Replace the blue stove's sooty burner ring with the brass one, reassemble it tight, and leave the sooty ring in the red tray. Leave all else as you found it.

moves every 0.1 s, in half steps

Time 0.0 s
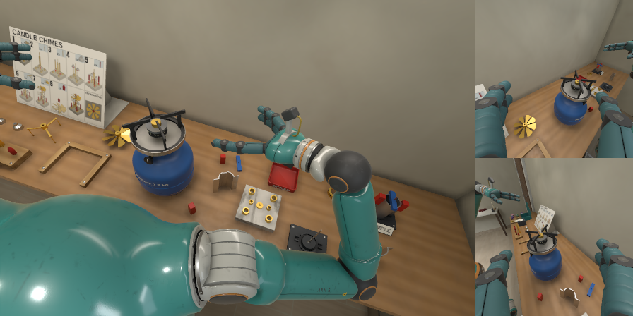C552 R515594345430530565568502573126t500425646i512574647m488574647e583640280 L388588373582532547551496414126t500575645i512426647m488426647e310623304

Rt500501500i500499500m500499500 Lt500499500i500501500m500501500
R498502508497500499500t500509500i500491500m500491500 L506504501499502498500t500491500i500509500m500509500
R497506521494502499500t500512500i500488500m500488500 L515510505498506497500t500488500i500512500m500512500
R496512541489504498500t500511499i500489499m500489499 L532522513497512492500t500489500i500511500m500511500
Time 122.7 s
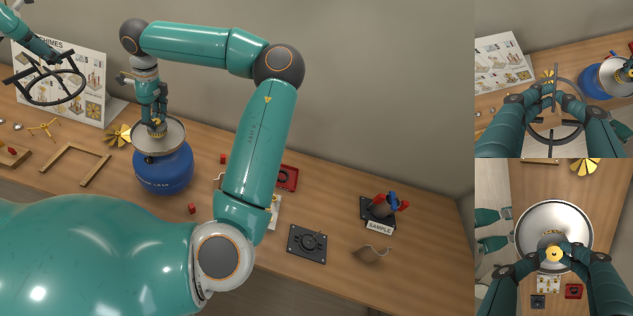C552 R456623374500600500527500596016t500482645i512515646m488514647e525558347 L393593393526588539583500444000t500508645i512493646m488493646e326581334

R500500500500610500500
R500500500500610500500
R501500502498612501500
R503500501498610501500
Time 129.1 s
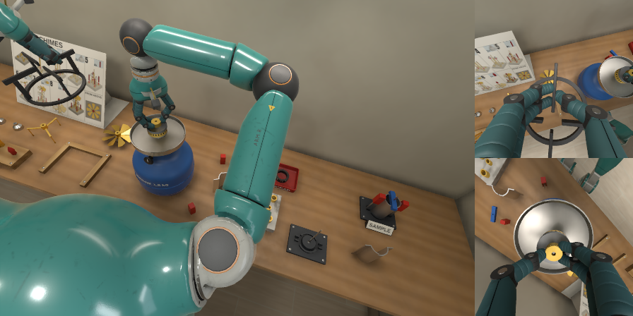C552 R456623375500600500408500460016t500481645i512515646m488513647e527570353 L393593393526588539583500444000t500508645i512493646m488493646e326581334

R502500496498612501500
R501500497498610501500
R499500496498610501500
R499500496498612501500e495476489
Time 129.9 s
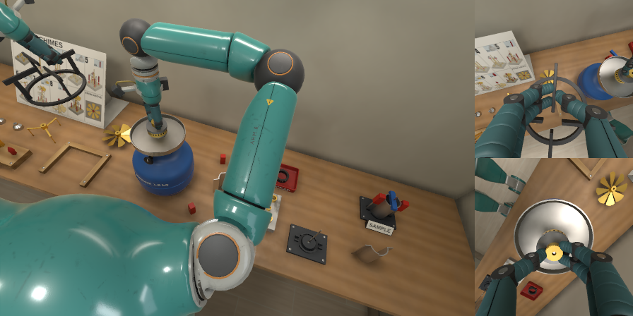C552 R456623374500600500467500594016t500481645i512515646m488514646e526561348 L393593393526588539583500444000t500508645i512493646m488493646e326582334

R499500498498610501500
R499502498500610500500
R499502498500612500500t500509496i500492497m500492497e489472483
R499502498500612500500t500507498i500493498m500493498
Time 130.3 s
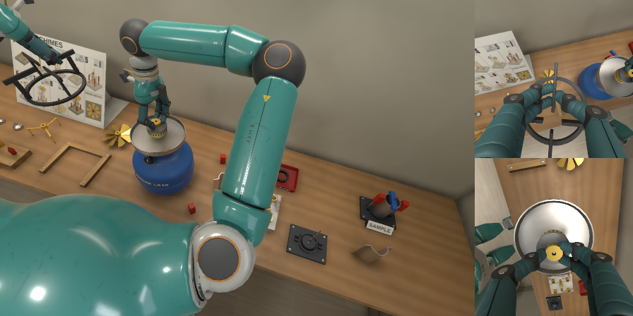C552 R456623374500600500537500593016t500481645i512515646m488513646e524556345 L393593393526588539583500444000t500508645i512493646m488493646e326581334

R500502500500610500500t500509497m500492498
R500502500501612502500i500492497m500491497
R500502500501610502500t500511496i500491497
R500502500498596501500
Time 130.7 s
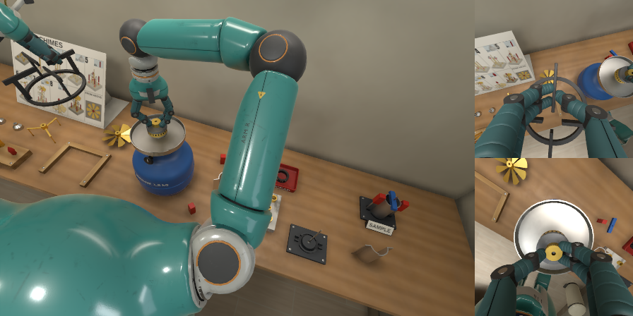C552 R456623374500600500596500526016t500481645i512515646m488513646e522551342 L393593393526588539583500444000t500508645i512493646m488493646e325581334

R501502502498574501500t500509497i500493498m500493498
R501500502500544500500t500503499i500498499m500498499
R501500502502518499500t500499500i500501500m500501500
Rt500498500i500503500m500502500
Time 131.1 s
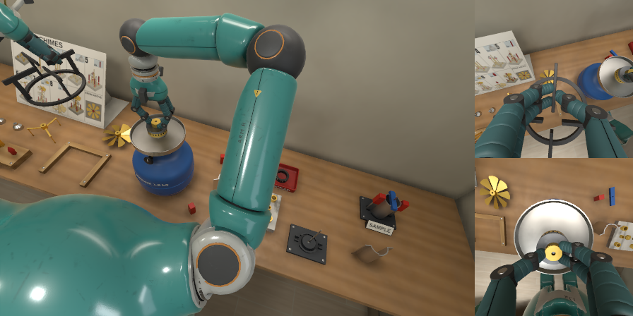C552 R456623374500600500600500490018t500480645i512516646m488514646e521549340 L393593393526588539583500444000t500508645i512493646m488493646e325581334

Rt500497500i500504500m500503500
Rt500496500i500504500m500505500
R500500500t500493500i500507500m500511500
Rt500493500m500512500
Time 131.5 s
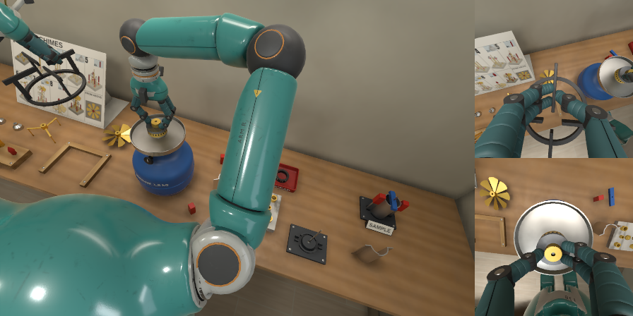C552 R456623374500600500600500490027t500475645i512521646m488519646e521549340 L393593393526588539583500444000t500508645i512493646m488493646e326581334

Rt500494500m500511500
R500500500500498500500t500501500m500507500
R500498500500488500500m500502500e501498497
R502496499500474500500m500497500
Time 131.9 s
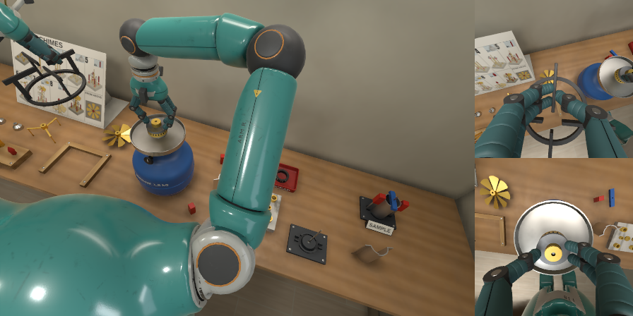C552 R456623374500600500600500494037t500472645i512524646m488529646e521549340 L393593393526588539583500444000t500508645i512493646m488493646e326581334

R499496498500448500500
R499498498500422500500t500501500
R500502500500404500500e513524516
R500500500500396500500
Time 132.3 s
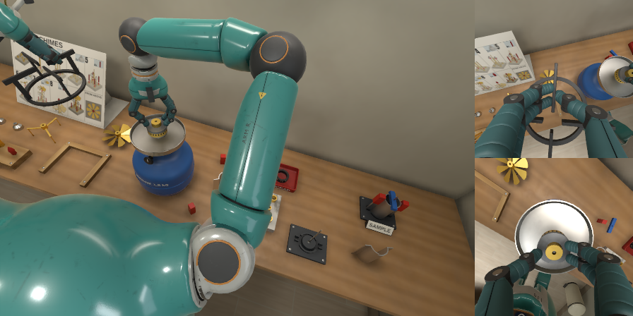C552 R456622374500600500589500545034t500474645i512524646m488526646e523552343 L393593393526588539583500444000t500508645i512493646m488493646e326582334

R502500499500394500500
R500500500500394500500e510524515
R500500500502392499500
R500500500502394499500
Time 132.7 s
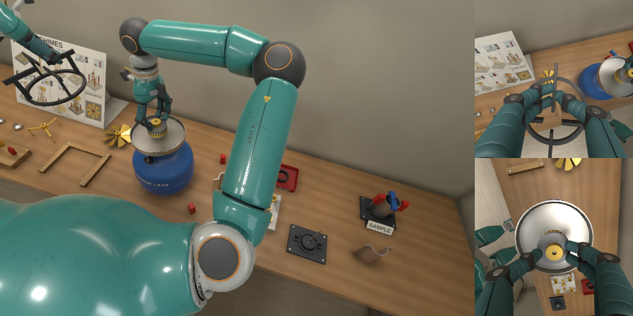C552 R456622374500600500531500595034t500474645i512524646m488526646e525558346 L393593393526588539583500444000t500508645i512493646m488493646e326582334

R500500500500394500500e507524515
R500500500500392500500
R499500498500392500500
R499502498500394500500e503524512
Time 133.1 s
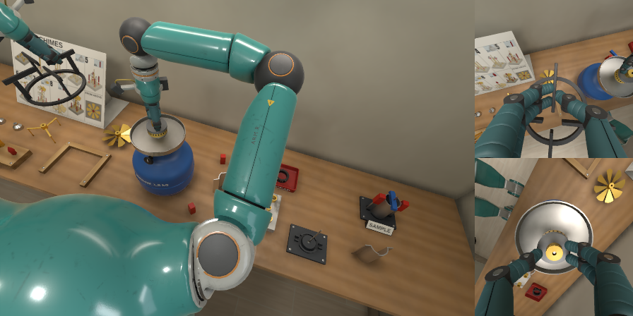C552 R456622374500600500454500589034t500474645i512524646m488526646e527564350 L393593393526588539583500444000t500508645i512493646m488493646e326581334

R500500500502392499500
R500500500502392499500
R499500498500392500500e498520511
R500500500500394500500
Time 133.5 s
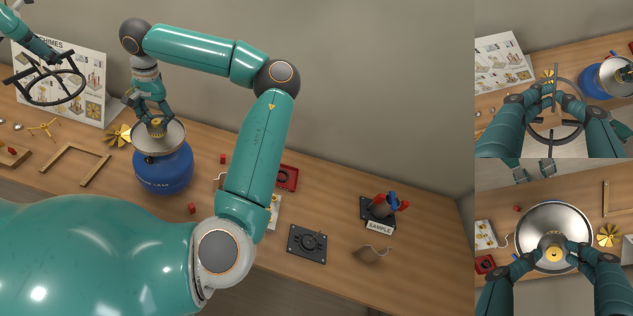C552 R456622374500600500405500530034t500474645i512524646m488526646e527569352 L393593393526588539583500444000t500508645i512493646m488493646e326582334

R500498500502394499500
R502500499502394499500e501520509
R500500500500394500500
R500500500500392500500
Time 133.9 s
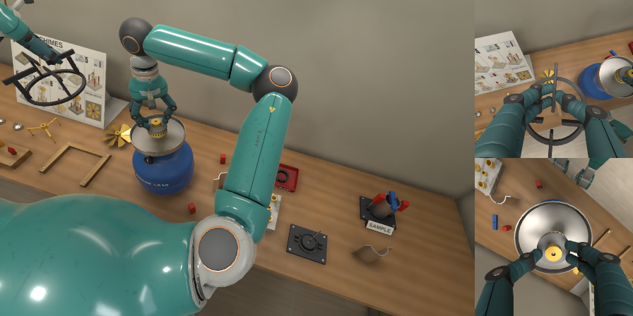C552 R456622374500600500412500453034t500474645i512524646m488526646e528573354 L393593393526588539583500444000t500508645i512493646m488493646e326581334

R500500500502392499500e498520508
R500500500502394499500
R499500498502394499500e497516507
R499500498500394500500
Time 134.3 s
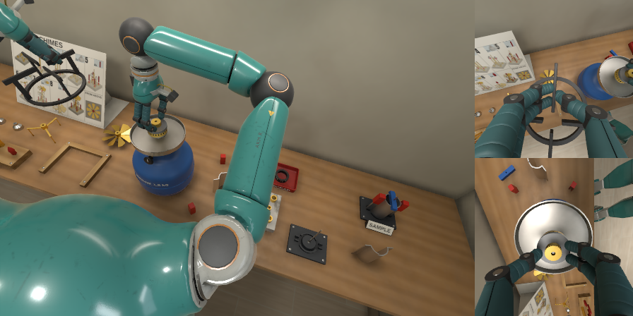C552 R456622374500600500471500404034t500474645i512524646m488526646e527578356 L393593393526588539583500444000t500508645i512493646m488493646e326581334

R500500500502392499500
R501502502502394499500t500504500i500497500m500497500e499516506
R500502500501394497500i500496500m500496500
R499500498500396500500t500504500
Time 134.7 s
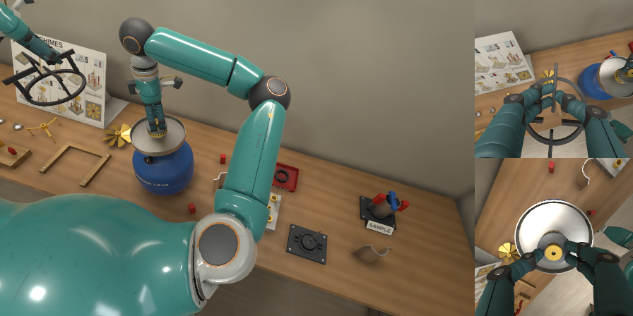C552 R456622374500600500548500412029t500477645i512522646m488524646e526581357 L393593393526588539583500444000t500508645i512493646m488493646e325581334

R499504498500408500500t500504500i500496500m500496500
R502502499500428500500t500504500i500496500m500496500e501510504
R502500499500456500500t500504500i500496500
R500500500500484500500t500499500i500496500m500496500
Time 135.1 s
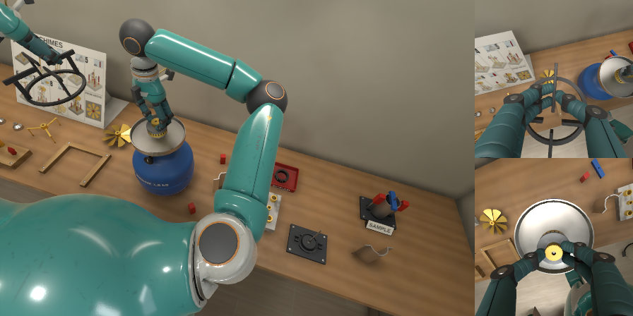C552 R456623374500600500586500449022t500480646i512518646m488519646e526584358 L393593393526588539583500444000t500508645i512493646m488493646e326581334

R500500500502496499500t500499500i500496501m500496501
R502500499500502500500i500501501
R500500500500526500500i500501500m500496500
R500502500500554500500m500494500
